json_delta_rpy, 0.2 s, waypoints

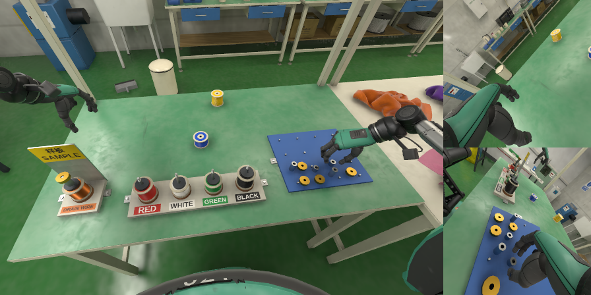R 419 -444 37, 0 2 -100, 36 93 1, 33, tips 15 23 124, 24 71 126, 6 71 125, -10 40 67, -21 39 60. L 585 343 169, 1 0 -100, -96 29 -1, 74, tips 15 -2 125, 23 -91 125, 7 -91 125, -10 -40 66, -22 -39 59. Base. Head -8 49. Camera 96 -11 569, 62 -9 -78, -13 -99 1

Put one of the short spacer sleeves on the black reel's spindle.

{"right": {"position": {"x": 0.1, "y": -0.3, "z": -10.8}, "rotation": {"roll": -0.5, "pitch": -0.1, "yaw": 0.0}, "thumb": {"thumb_x": 0.3, "thumb_y": -0.1, "thumb_z": -0.1}, "index": {"index_x": 0.8, "index_y": -0.1, "index_z": 0.0}, "middle": {"middle_x": 0.0, "middle_y": -0.4, "middle_z": 0.0}, "ring": {"ring_x": -0.2, "ring_y": 0.1, "ring_z": -0.7}, "little": {"little_x": -0.5, "little_y": 0.0, "little_z": 0.1}}, "left": {"position": {"x": -0.2, "y": 0.3, "z": 0.2}, "thumb": {"thumb_x": 0.1, "thumb_y": -0.7, "thumb_z": 0.0}, "index": {"index_x": 0.0, "index_y": -0.2, "index_z": 0.0}, "middle": {"middle_x": 0.0, "middle_y": -0.2, "middle_z": 0.0}, "ring": {"ring_x": 0.0, "ring_y": 0.0, "ring_z": 0.1}, "little": {"little_x": 0.2, "little_y": -0.1, "little_z": -0.1}}, "base": {"forward": -0.1, "left": 0.0, "turn_left": 0.0}, "head": {"pan": -0.1, "tilt": -0.1}}
